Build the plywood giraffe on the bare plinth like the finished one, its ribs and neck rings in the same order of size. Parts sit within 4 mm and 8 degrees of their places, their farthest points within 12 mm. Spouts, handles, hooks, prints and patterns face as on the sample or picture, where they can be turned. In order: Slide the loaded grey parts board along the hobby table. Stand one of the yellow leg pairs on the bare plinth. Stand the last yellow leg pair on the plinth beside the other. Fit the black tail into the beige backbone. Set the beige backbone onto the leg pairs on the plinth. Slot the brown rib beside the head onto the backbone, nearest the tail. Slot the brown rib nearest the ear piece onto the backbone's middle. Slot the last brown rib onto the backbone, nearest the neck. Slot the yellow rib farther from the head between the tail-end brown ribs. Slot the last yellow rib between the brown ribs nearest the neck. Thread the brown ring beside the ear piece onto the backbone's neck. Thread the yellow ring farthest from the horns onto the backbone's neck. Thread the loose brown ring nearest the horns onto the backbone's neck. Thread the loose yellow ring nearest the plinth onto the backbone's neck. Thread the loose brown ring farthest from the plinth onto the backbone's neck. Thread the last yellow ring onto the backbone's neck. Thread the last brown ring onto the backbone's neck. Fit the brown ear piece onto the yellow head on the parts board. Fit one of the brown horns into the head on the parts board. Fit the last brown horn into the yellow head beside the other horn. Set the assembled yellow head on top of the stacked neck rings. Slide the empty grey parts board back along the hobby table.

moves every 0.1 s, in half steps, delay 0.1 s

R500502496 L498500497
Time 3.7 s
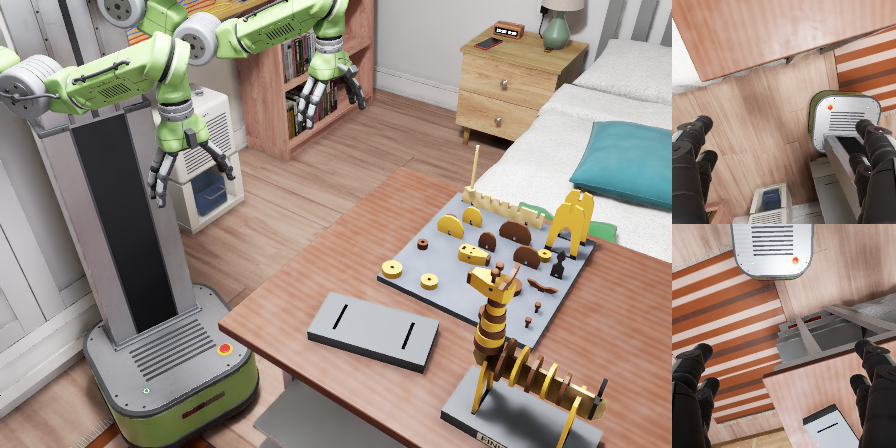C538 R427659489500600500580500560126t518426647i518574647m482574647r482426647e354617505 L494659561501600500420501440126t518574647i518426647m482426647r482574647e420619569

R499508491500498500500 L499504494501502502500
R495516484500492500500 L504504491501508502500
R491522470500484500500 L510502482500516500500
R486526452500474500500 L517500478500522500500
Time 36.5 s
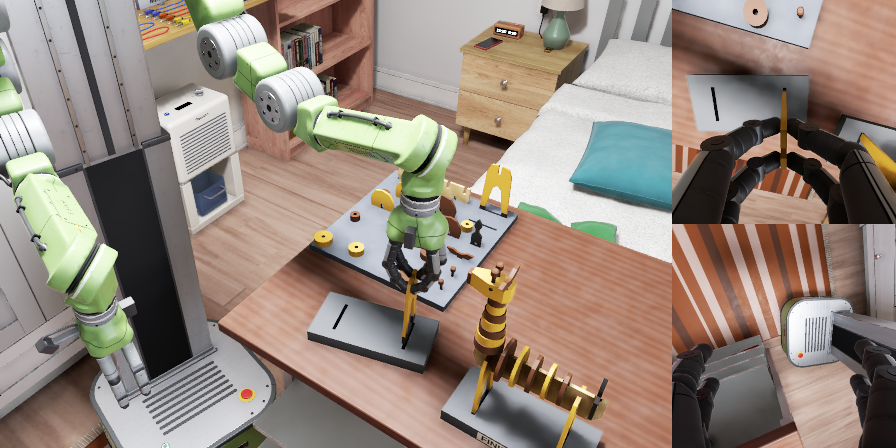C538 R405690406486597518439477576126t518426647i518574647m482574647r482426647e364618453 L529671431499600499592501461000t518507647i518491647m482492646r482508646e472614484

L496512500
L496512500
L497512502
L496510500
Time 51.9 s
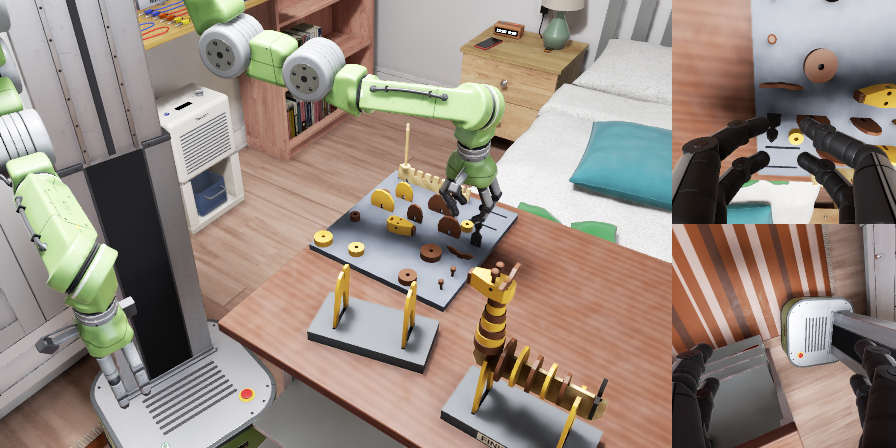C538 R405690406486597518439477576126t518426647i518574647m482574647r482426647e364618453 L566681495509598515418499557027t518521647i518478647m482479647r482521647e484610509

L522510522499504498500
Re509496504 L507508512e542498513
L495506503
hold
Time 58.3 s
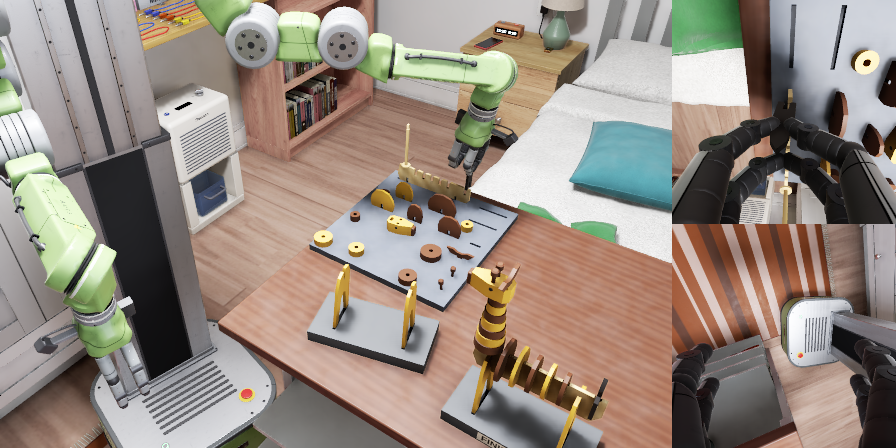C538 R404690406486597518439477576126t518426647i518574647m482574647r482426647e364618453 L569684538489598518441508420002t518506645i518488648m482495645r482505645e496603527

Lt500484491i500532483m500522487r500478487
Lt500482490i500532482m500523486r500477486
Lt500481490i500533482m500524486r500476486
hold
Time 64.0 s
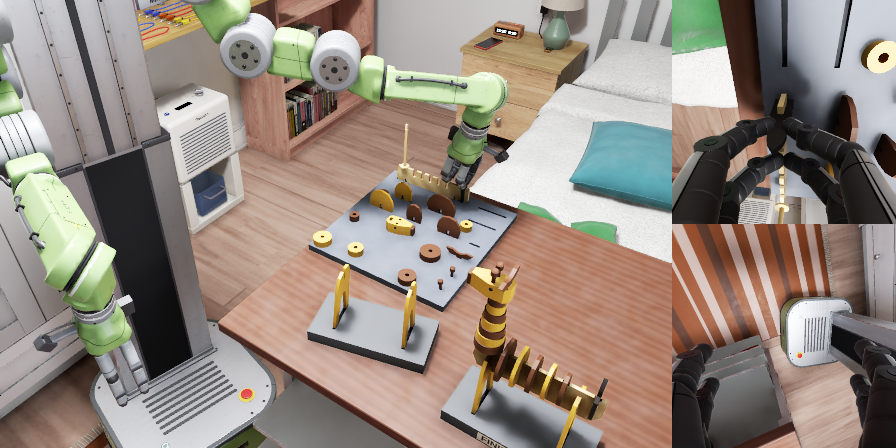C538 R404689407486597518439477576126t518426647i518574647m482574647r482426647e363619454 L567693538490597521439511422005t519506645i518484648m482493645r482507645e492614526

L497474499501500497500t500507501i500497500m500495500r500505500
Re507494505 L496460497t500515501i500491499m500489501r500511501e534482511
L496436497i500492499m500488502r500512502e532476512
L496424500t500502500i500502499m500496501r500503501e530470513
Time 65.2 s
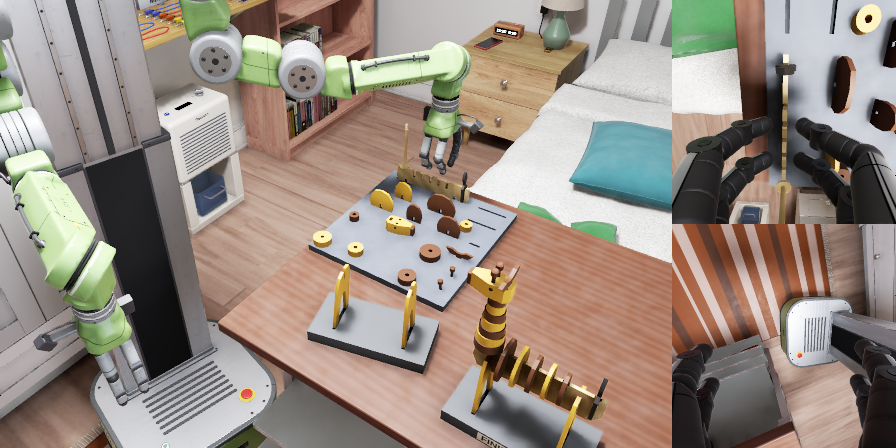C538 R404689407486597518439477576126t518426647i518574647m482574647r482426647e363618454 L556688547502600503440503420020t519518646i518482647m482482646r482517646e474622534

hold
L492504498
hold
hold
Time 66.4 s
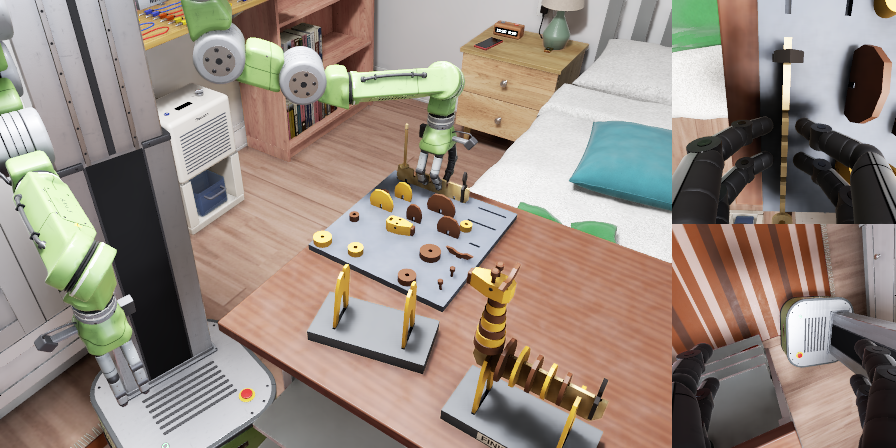C538 R404689407486597518439477576126t518426647i518574647m482574647r482426647e363618454 L556700548501600500441500419019t519517646i518482647m482482646r482517646e474625535

L492506498t500495500i500505500m500504500r500496500
Lt500495500i500505500m500504500r500496500
Lt500495500i500505500m500504500r500496500
Lt500495500i500506500m500504500r500496500
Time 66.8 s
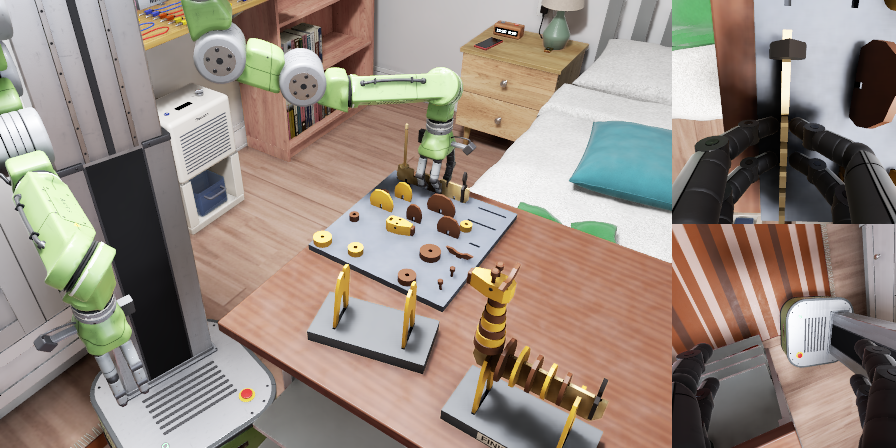C538 R404689407486597518439477576126t518426647i518574647m482574647r482426647e363618454 L555702548501600500441500419008t519512646i518487647m482486646r482513646e474626535

Lt499500500i500501499m500504500r500496500
L492498498m500504500r500496500
L492488498t500495498i500508497m500505498r500495498
L494472497t501485493i500521490m500518491r500482491
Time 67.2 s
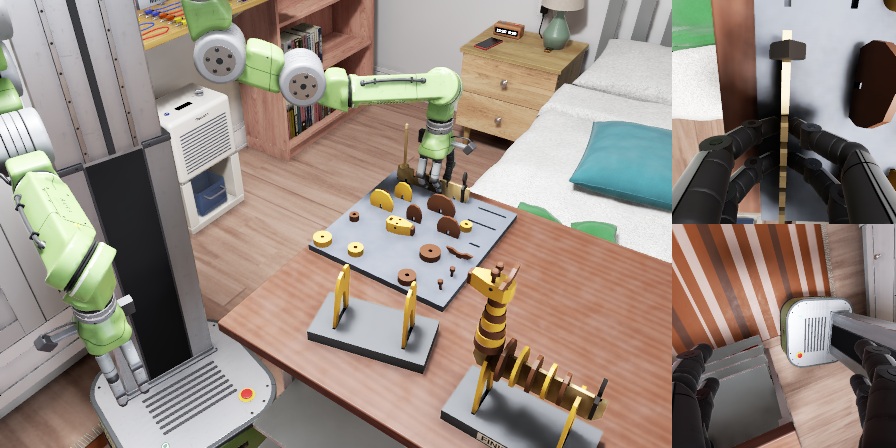C538 R404689407486597518439477576126t518426647i518574647m482574647r482426647e363618454 L555702548501600500441500419004t518510647i518490647m482490647r482509647e474626535

L491452491t501477488i500532482m500529482r500471482
L487438480t500475485i500535478m500532479r500468478
L478438453500498500500t500476486m500531480r500469480
L469446428500494500500
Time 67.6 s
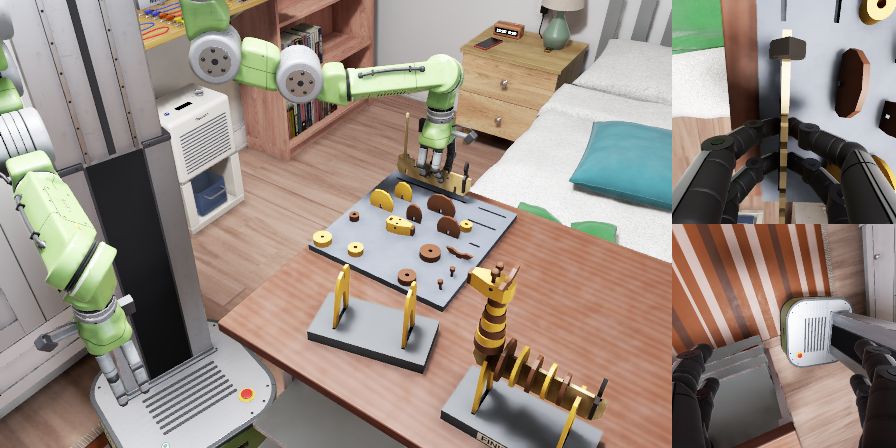C538 R404689407486597518439477576126t518426647i518574647m482574647r482426647e363618454 L555693546501600500441501419000t518507646i518492646m482492645r482507645e472624534

L464456410499494503500
L461464401499494503500
L460472399499494503500
L459478397500494500500
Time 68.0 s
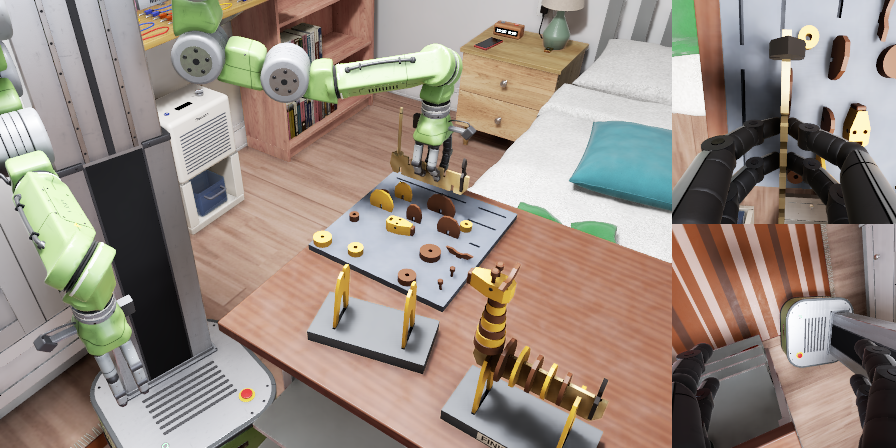C538 R404689407486597518439477576126t518426647i518574647m482574647r482426647e363618453 L549682529501600500444501417000t518507646i518492646m482492645r482507645e466621528

L459478397500494500500
L459480397498494501500e514496476
L459480397498492501500
L459480397498492501500
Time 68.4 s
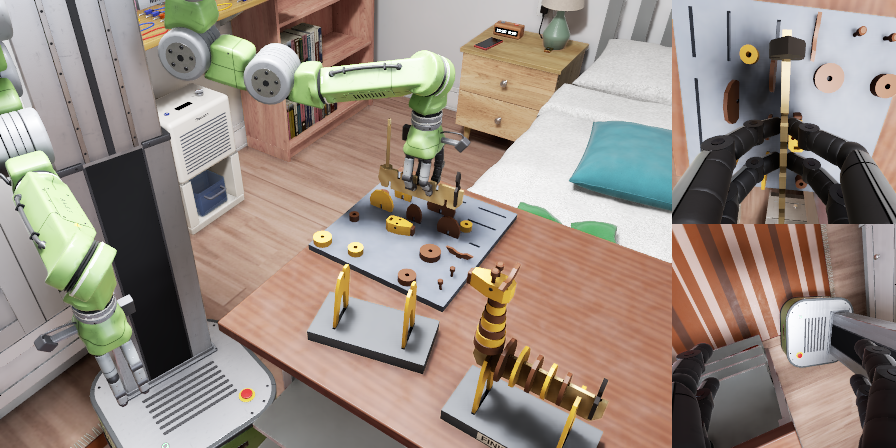C538 R404689407486597518439477576126t518426647i518574647m482574647r482426647e363618454 L541677508502600500448501414000t518507646i518492646m482492645r482507645e461619522

L460478396499494503500
L460480399499494503500
L460480399498494501500
L460478399498494501500
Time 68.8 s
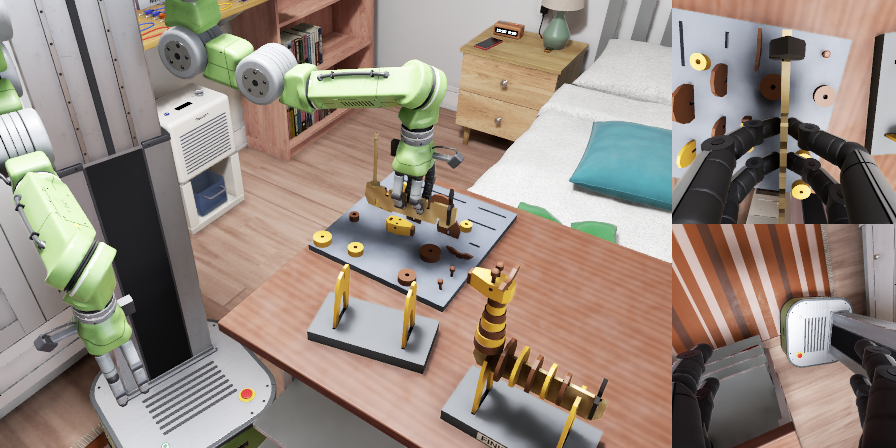C538 R404689407486597518439477576126t518426647i518574647m482574647r482426647e363618454 L534673486501600500453501412000t518507646i518492646m482492645r482507645e459616515

L460478399500494500500
L461478398500494500500
L461478398498494501500
L461478401498494501500e525486459
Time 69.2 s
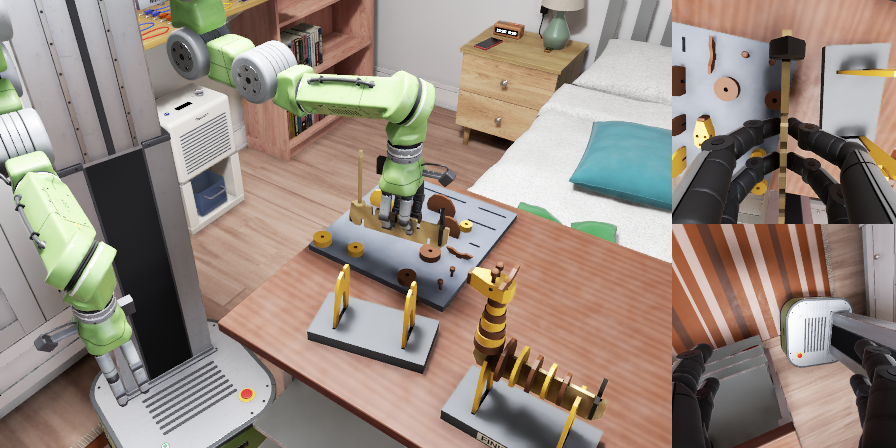C538 R404689407486597518439477576126t518426647i518574647m482574647r482426647e363618454 L526668464501600501457501410000t518507646i518492646m482492645r482507645e460611507

L462482407498494501500
L467486416497494499500
L472488429
L477496446500496500500
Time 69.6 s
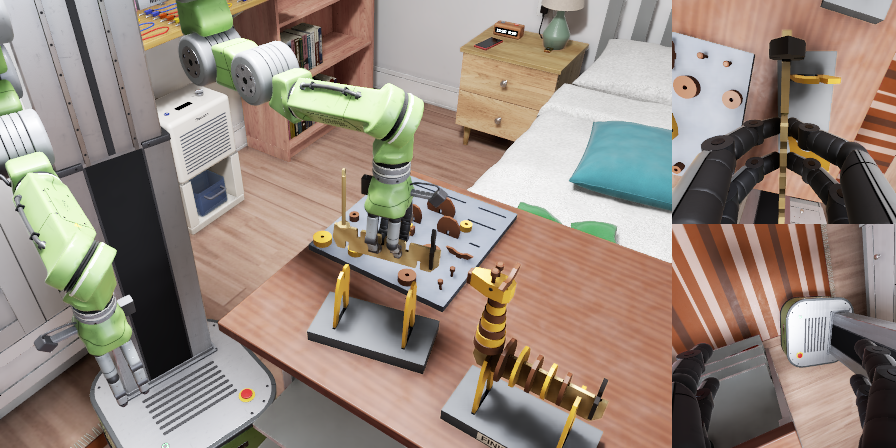C538 R404689407486597518439477576126t518426647i518574647m482574647r482426647e363618454 L520665446501600500461500408000t518507646i518492646m482492645r482507645e461607496

L485504469
L492510486
Li500533479
L496502500
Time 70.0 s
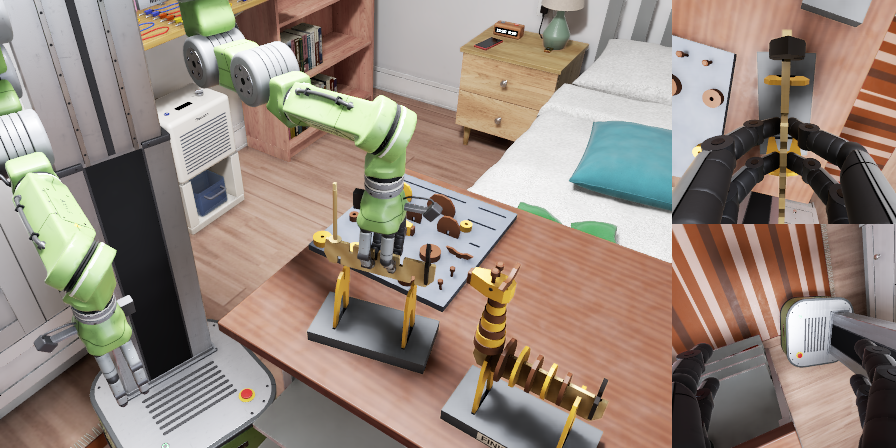C538 R404689407486597518439477576126t518426647i518574647m482574647r482426647e363618454 L516665436501600500463501407000t518507646i518492646m482492645r482507645e461606492

hold
hold
L497500499
L499504498499500498500
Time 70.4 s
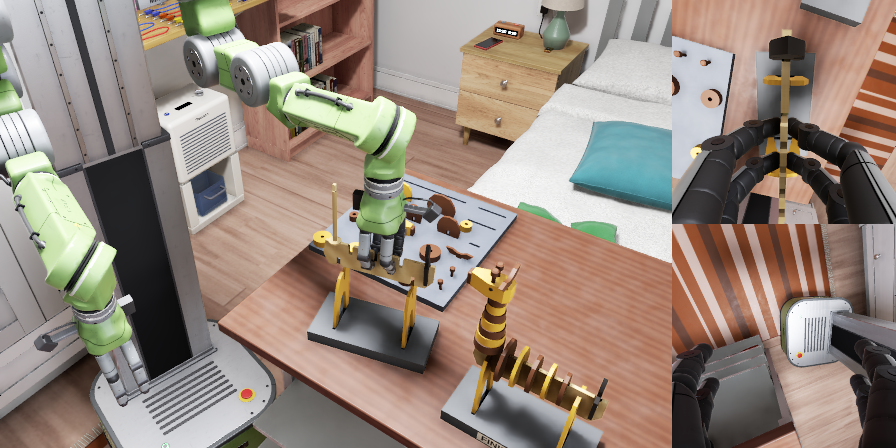C538 R404689407486597518439477576126t518426647i518574647m482574647r482426647e363618454 L516665436501600500463500407000t518507646i518492646m482492645r482507645e461606492

L503508496
L503510498501502497500
L502510499
L499510498
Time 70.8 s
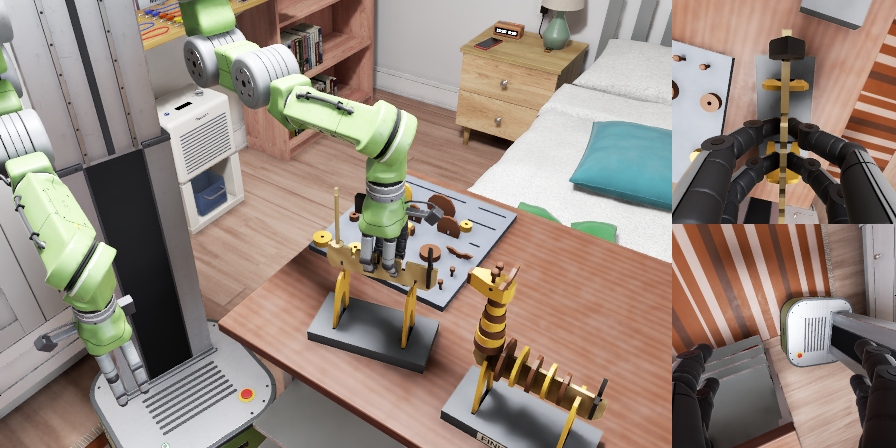C538 R404689407486597518439477576126t518426647i518574647m482574647r482426647e363618454 L517667436502600500462501408000t518507646i518492646m482492645r482507645e462607491

L497512499499500498500
L496512500
L496512500
L496512500
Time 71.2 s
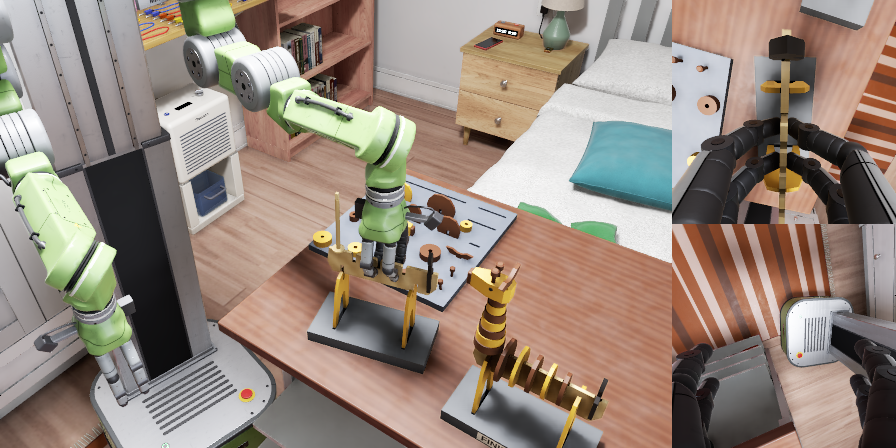C538 R404689407486597518439477576126t518426647i518574647m482574647r482426647e363618454 L517669436503600499462501408000t518507646i518492646m482492645r482507645e461608492

L497512499
L497514499
L497514499
L496514500
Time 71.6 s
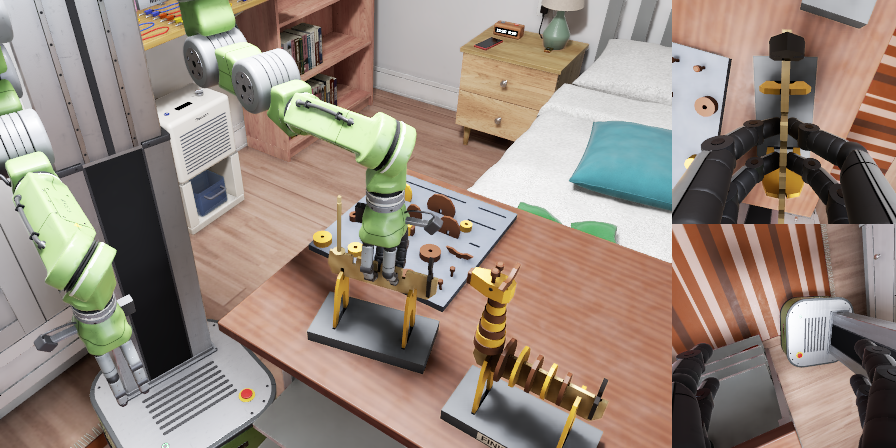C538 R404689407486597518439477576126t518426647i518574647m482574647r482426647e363618454 L518671436502600500462501408000t518507646i518492646m482492645r482507645e462609491

hold
hold
hold
hold
L497502499499500498500
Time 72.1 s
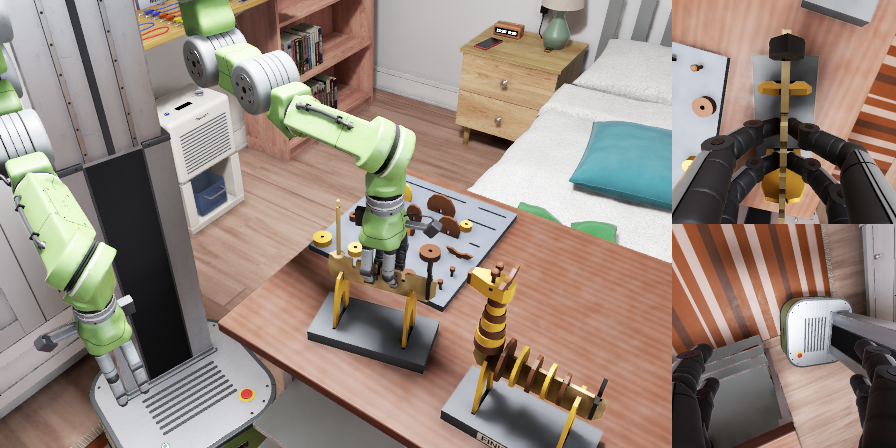C538 R404689407486597518439477576126t518426647i518574647m482574647r482426647e363618454 L517673436502600500462501408000t518507646i518492646m482492645r482507645e462610492

L496504500498498497500
L491504500
L488504502501500497500
L486504503
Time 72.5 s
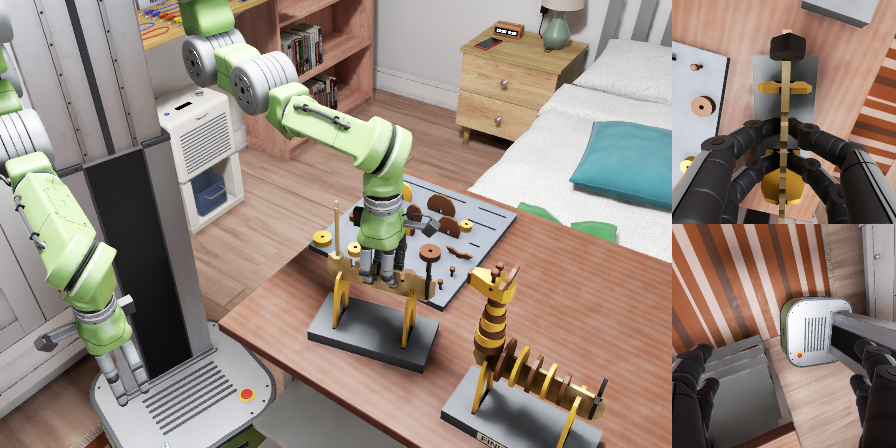C538 R404689407486597518439477576126t518426647i518574647m482574647r482426647e363618454 L517673436504600499463500407000t518507646i518492646m482492645r482507645e461610492

L486502503
L484502504
L487506505
L492510502
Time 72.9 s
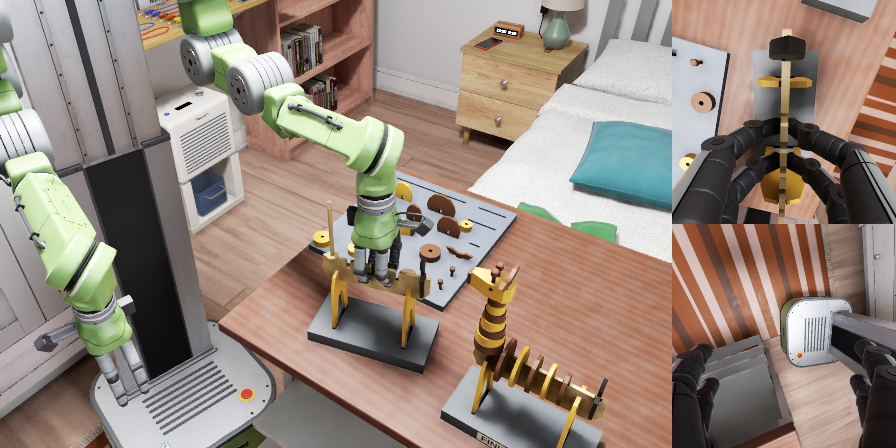C538 R404689407486597518439477576126t518426647i518574647m482574647r482426647e363618454 L515673437505600499462501407000t518507646i518492646m482492645r482507645e459611494

L497512499
L503510496
L507508496
L505510497
